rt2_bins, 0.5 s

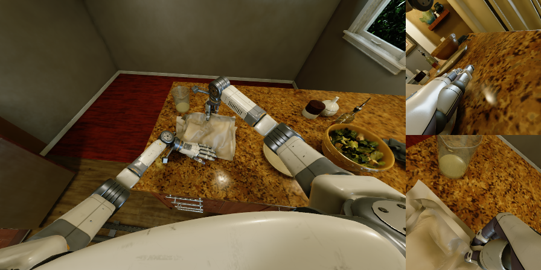R 646 -121 1048, -33 18 -93, 93 -10 -35, 0, tips 14 42 126, 19 54 127, 3 49 126, -13 47 122, -28 49 109. L 471 -44 901, -8 -36 -93, 33 87 -36, 29, tips 56 -104 74, 27 -144 97, 4 -153 102, -18 -145 97, -40 -122 85. Base. Head -9 53. Camera 123 -12 1597, 59 -10 -80, -16 -99 0

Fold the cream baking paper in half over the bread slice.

0 128 128 128 128 128 128 255 128 128 128 128 128 128 128 128 128 128 128 128 128 128 128 125 128 102 126 142 129 178 128 128 128 128 128 128 128 128 128 128 128 128 128 128 128 128 128 128 128 128
